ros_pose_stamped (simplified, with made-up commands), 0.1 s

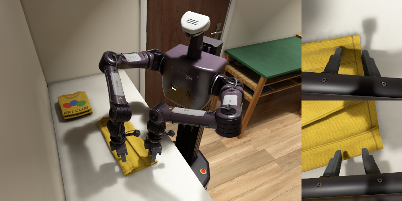R 527 -68 866, -10 5 -99, 59 81 -1, 39. L 430 35 845, 9 -3 -100, 62 79 3, 39. Base. Camera 995 423 1753, -63 -46 -62, -61 79 3
right_pose: {position: {x: 0.5269, y: -0.0685, z: 0.8658}, orientation: {x: -0.307, y: -0.950, z: -0.011, w: 0.054}}
right_gripper: {position: 0.0389}
left_pose: {position: {x: 0.4298, y: 0.0347, z: 0.8453}, orientation: {x: 0.327, y: 0.944, z: 0.000, w: 0.046}}
left_gripper: {position: 0.0386}
base: {forward: 0.0000, left: 0.0000, turn_left: 0.000}

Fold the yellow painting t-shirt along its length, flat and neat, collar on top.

right_pose: {position: {x: 0.5366, y: -0.0523, z: 0.8591}, orientation: {x: -0.261, y: -0.963, z: -0.011, w: 0.060}}
left_pose: {position: {x: 0.4288, y: 0.0340, z: 0.8417}, orientation: {x: 0.281, y: 0.959, z: -0.003, w: 0.042}}
base: {forward: 0.0000, left: 0.0000, turn_left: 0.001}
